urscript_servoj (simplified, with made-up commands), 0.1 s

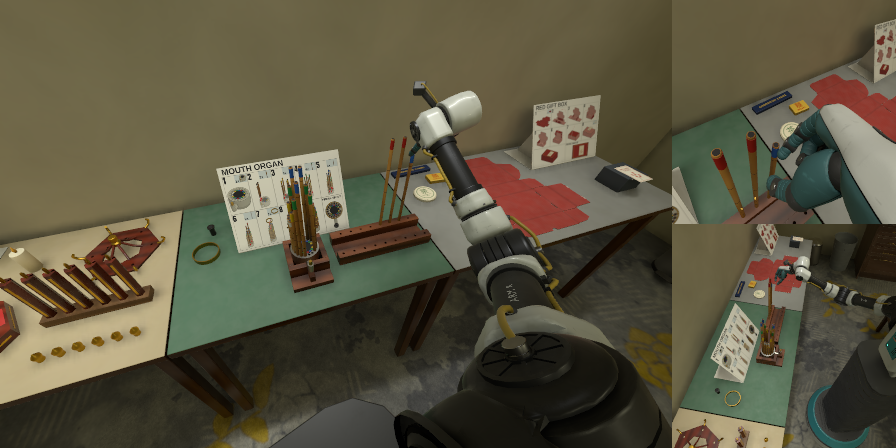R joints 34 51 80 27 -76 67, 544 -619 367, 45 18 -87, 37 -93 0, 10, tips 15 29 124, 15 65 126, 6 43 74, -10 40 66, -22 39 60. Torso joints 456. Base. Head -32 44. Camera 60 -50 762, 61 -38 -70, -53 -85 0
servoj([0.5930, 0.8910, 1.4038, 0.4749, -1.3273, 1.1732])
rq_move(229)
set_thumb([0.015, 0.029, 0.124])
set_index([0.015, 0.065, 0.126])
set_middle([0.006, 0.043, 0.074])
set_ring([-0.010, 0.040, 0.066])
set_little([-0.022, 0.039, 0.060])
set_torso([0.456])
set_base([0.000, 0.000, 0.0000])
set_head([-0.5577, 0.7695])

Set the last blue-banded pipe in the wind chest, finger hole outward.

servoj([0.7121, 0.8361, 1.1984, 0.3985, -1.2432, 1.0966])
set_index([0.015, 0.064, 0.126])
set_middle([0.007, 0.044, 0.073])
set_ring([-0.010, 0.040, 0.065])
set_little([-0.021, 0.039, 0.059])
set_base([0.000, 0.000, -0.0001])
